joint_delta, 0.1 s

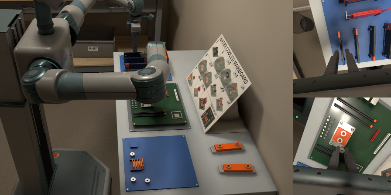R joints 106 22 -102 114 -79 79 -26, 500 -34 920, 0 0 -100, 90 44 0, 17. L joints 114 82 -107 132 97 -93 56, 403 425 923, 0 0 -100, 11 -99 0, 23. Torso joints 618. Base. Camera 444 -1229 1863, 2 79 -61, 100 0 4

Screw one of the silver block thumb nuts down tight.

R516497481500510481836494 B500500500
